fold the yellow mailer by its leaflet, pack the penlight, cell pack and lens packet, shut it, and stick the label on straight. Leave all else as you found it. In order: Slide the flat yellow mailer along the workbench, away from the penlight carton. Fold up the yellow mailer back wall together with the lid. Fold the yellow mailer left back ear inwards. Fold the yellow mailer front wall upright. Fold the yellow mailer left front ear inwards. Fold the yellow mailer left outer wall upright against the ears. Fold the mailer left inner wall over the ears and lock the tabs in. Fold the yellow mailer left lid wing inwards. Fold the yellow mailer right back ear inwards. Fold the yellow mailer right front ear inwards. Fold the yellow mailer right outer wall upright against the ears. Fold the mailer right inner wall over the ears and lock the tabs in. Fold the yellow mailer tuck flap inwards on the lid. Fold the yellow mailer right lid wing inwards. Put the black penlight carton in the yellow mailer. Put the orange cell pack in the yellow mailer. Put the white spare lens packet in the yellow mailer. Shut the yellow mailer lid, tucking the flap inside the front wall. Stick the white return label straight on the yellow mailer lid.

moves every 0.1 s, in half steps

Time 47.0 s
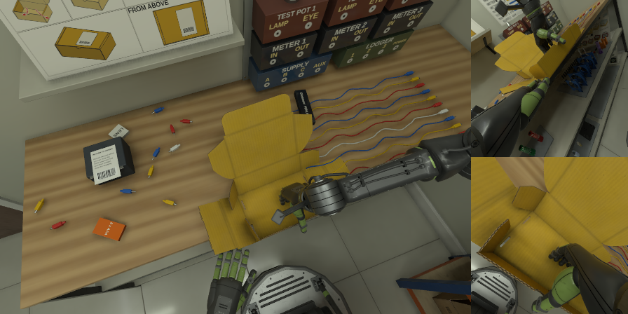C565 R538676285516592464462540584091t516493624i521598626m504600625r487594621l473594607e612599298 L495687240507597524473525407028t555396574i527356596m505351606r483355597l460379587e479645132

L505468535502520499500m499495494l501500500e448506544
L508472539502522499500l501500500
L498486521500516500500m501494493
L481502491m502494493l499500500
L465508471503504500500i498500500m502494493l499497496
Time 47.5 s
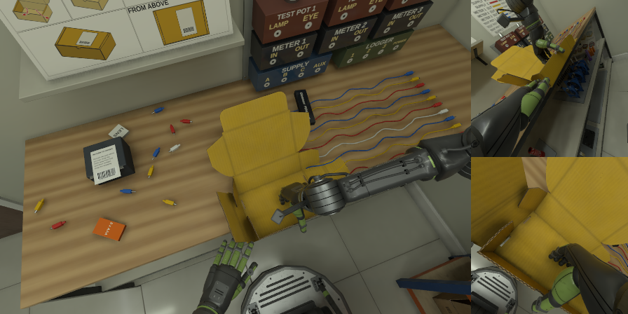C565 R538676285516592464462540584091t516493624i521598626m504599625r487594621l473594607e612599298 L494683245511597523460525412029t555396574i528356597m503348602r483355597l461380589e467643140

L456508465500506500500
L440500464500510500500m502497497e449424480
L423488464500514500500m502497497e450416484
L415482467498516501500m501501502e465434488
L415478467498518501500m499504505e487466489
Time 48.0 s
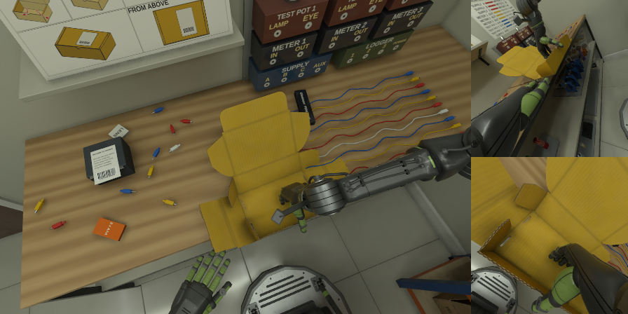C565 R538676285516592464462540584091t516493624i521598626m504599625r487594621l473594607e612599298 L475682236513597522451526417032t555396574i527356597m505342597r483355597l461379588e455623134

L438482475500514500500m499503504e500490493
Lm499502502
L499498498m500501501
hold
hold
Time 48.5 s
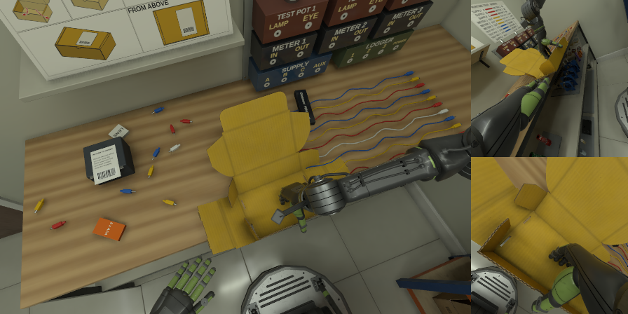C565 R538676285516592464462540584091t516493624i521598626m504599625r487594621l473594607e612599298 L467679233515597522446526420030t555396574i527356597m504346602r483355597l461379588e455622133

hold
L502500499500502500500
hold
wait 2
Lt505502502i500502503m500501501
Lt520521513i498510511m500508507r500503503
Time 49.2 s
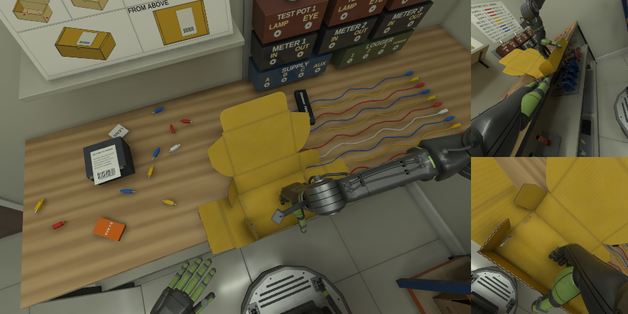C565 R538676285516592464462540584091t516493624i521598626m504599625r487594621l473594607e612599298 L467680232515596522445526421030t556397575i527356597m504347602r483355597l461379588e455622133

Lt520550531i496521519m500519515r502512511l501501501
Lt496577544i495530522m500528518r503519516l505507508
Lt453589537i497522514m500536515r504525517l509512511
Lt446568520i498517509r503525513l509512510
Lt457539503i499509504m500516504r502519508
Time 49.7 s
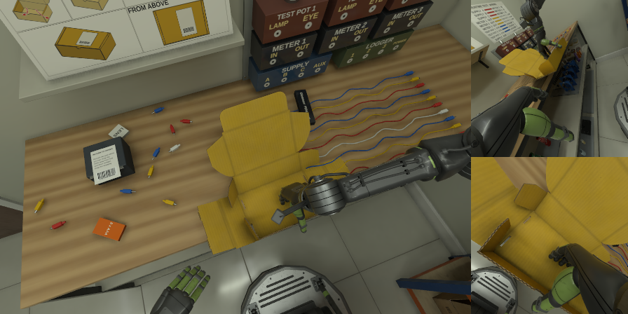C565 R538676285516592464462540584091t516493624i521598626m504599625r487594621l473594607e612599298 L467680232515596522445526421096t529502626i521391623m504390625r487387619l470392600e455622133

Lt481517497l502505503
Lt491507498
Lt496500500i500502501m500502500r500502500l501501501
L499494516499494491500t498489501i500512501m500513499r500513500l501509505
L493492539494488477500t499488501l501509505
